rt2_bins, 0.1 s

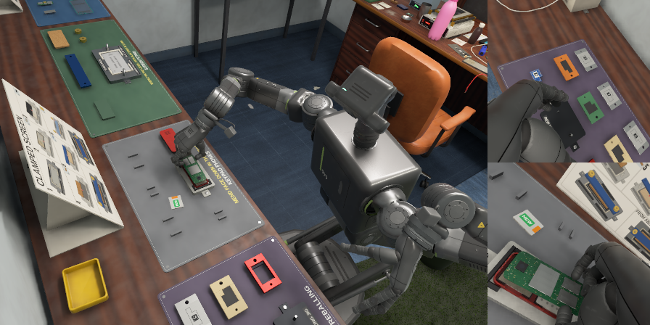R 498 -235 899, 0 0 -100, 98 22 0, 23, tips 16 21 106, 17 73 108, 7 44 65, -9 41 58, -21 41 53. L 307 323 1106, 68 -38 -63, -11 -90 42, 96, tips 15 12 123, 21 -106 124, 4 -106 125, -13 -107 122, -28 -104 102. Base. Camera 686 521 1746, -31 -61 -73, -94 33 11

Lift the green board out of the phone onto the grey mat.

0 139 121 130 128 128 128 234 128 128 128 128 128 128 128 128 128 128 128 128 128 128 128 128 128 128 128 128 128 0 128 128 128 128 128 128 128 128 128 128 128 128 128 128 128 128 128 128
